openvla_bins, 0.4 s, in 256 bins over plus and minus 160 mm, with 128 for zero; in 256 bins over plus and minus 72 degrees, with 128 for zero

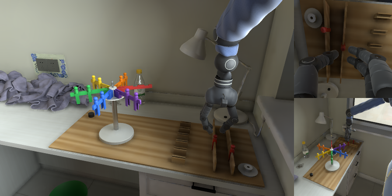R 273 116 815, 2 91 41, -97 -9 24, 24, tips 0 -24 177, 15 23 178, -15 22 178. Base. Camera 558, -1 -91 -41

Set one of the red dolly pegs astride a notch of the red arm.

129 150 138 128 128 128 39 128 128 128 128 128 128 128 128 128 128 128 128
